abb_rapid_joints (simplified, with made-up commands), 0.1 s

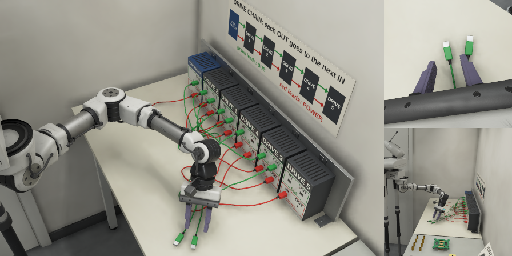R joints -37 84 89 105 -111 -77 64, 650 -219 48, -31 -40 -86, -79 62 -1, 44. Torso joints 610. Base. Camera 337 -820 1053, 32 66 -68, 90 -43 1
MoveAbsJ [-37.3,83.7,89.4,104.6,-110.8,-77.2,63.6], v10, fine, tool0;
g_MoveTo 43.7;
Set_torso [609.8];
Set_base [0.0,0.0,0.0];

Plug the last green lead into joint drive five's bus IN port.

MoveAbsJ [-36.8,82.6,90.6,105.7,-109.1,-75.8,62.3], v100, fine, tool0;
g_MoveTo 26.7;
